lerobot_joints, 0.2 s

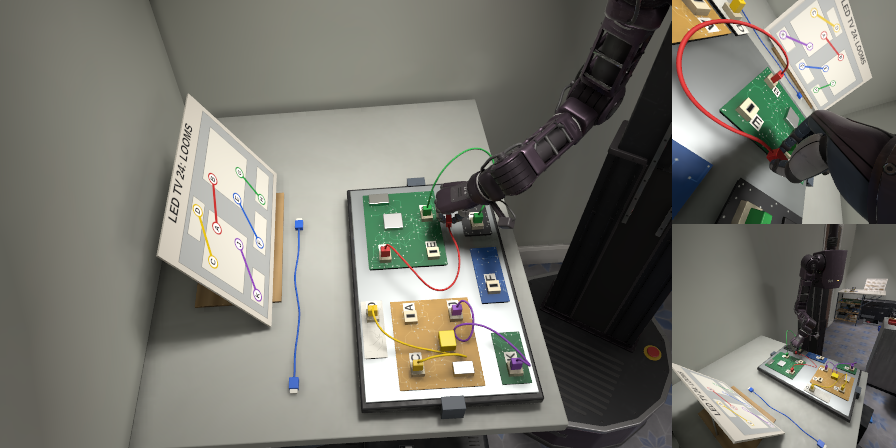R joints -17 4 14 109 -30 -78 47, 278 -349 82, -23 -13 -97, 49 -87 0, 1, tips 13 29 104, 13 48 106, 5 38 53, -8 34 48, -18 34 44. Torso joints 883. Base. Camera 1019 -71 1040, -50 -38 -78, -55 83 -6
{"j1.pos": -17.4, "j2.pos": 3.6, "j3.pos": 14.0, "j4.pos": 109.1, "j5.pos": -29.7, "j6.pos": -78.3, "j7.pos": 46.5, "grip.pos": 2, "thumb_x.pos": 13.5, "thumb_y.pos": 28.7, "thumb_z.pos": 104.1, "index_x.pos": 13.5, "index_y.pos": 47.8, "index_z.pos": 105.9, "middle_x.pos": 5.4, "middle_y.pos": 37.5, "middle_z.pos": 53.1, "ring_x.pos": -7.8, "ring_y.pos": 34.2, "ring_z.pos": 48.2, "little_x.pos": -17.8, "little_y.pos": 33.9, "little_z.pos": 43.7, "t1.pos": 882.8, "forward.pos": 0.0, "left.pos": 0.0, "turn_left.pos": 0.0}

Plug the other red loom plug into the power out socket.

{"j1.pos": -18.7, "j2.pos": 7.6, "j3.pos": 12.4, "j4.pos": 110.4, "j5.pos": -24.4, "j6.pos": -74.6, "j7.pos": 40.7, "grip.pos": 0, "thumb_x.pos": 16.0, "thumb_y.pos": 43.9, "thumb_z.pos": 98.9, "index_x.pos": 16.5, "index_y.pos": 32.5, "index_z.pos": 99.5, "middle_x.pos": 5.4, "middle_y.pos": 37.6, "middle_z.pos": 53.0, "ring_x.pos": -8.8, "ring_y.pos": 35.1, "ring_z.pos": 47.2, "little_x.pos": -17.9, "little_y.pos": 34.9, "little_z.pos": 42.7, "t1.pos": 882.8, "forward.pos": 0.0, "left.pos": 0.0, "turn_left.pos": 0.0}
